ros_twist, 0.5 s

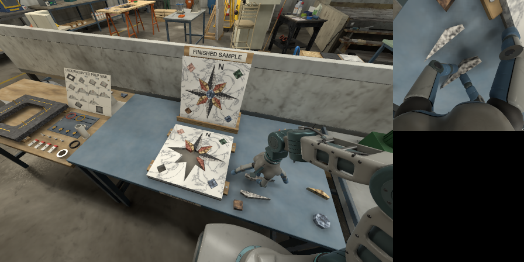R 397 14 51, 0 0 -100, 99 14 0, 12, tips 0 -14 157, 114 0 146, 0 16 157, -113 0 146. Base. Camera 16 187 692, 65 21 -73, 30 -95 0

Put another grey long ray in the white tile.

twist: {linear: {x: 0.016, y: 0.129, z: 0.053}, angular: {x: -0.01, y: 0.00, z: 1.02}}
gripper: {position: 0.000}
thumb: {thumb_x: 0.000, thumb_y: 0.000, thumb_z: 0.000}
index: {index_x: -0.015, index_y: 0.000, index_z: 0.009}
middle: {middle_x: 0.000, middle_y: 0.000, middle_z: 0.000}
ring: {ring_x: 0.022, ring_y: 0.000, ring_z: 0.012}
cmd_vel: {linear: {x: 0.000, y: 0.000}, angular: {z: 0.000}}
